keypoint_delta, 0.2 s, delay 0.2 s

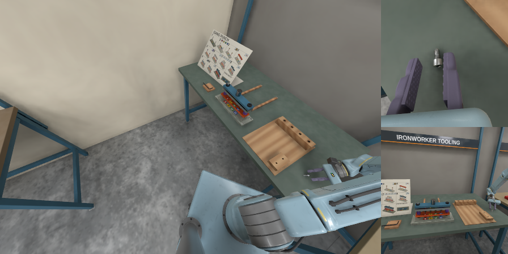R 622 679 161, -77 64 2, 2 0 100, 29. Camera 700, 0 84 54, 100 0 0

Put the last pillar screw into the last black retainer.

R500513497500501499500501499
